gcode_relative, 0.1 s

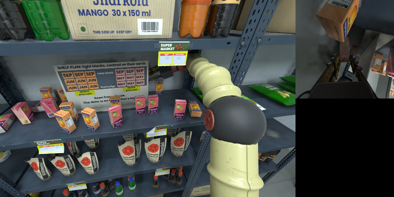R 722 91 122, 32 84 -43, -89 11 -44, 32. Base. Head -10 32. Camera 66 175 400, 83 -15 -53, -17 -98 0

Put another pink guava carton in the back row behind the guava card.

G91 G1 X-2.5 Y-4.6 Z2.9 A-1.5 B-4.0 C-0.1 S0.0
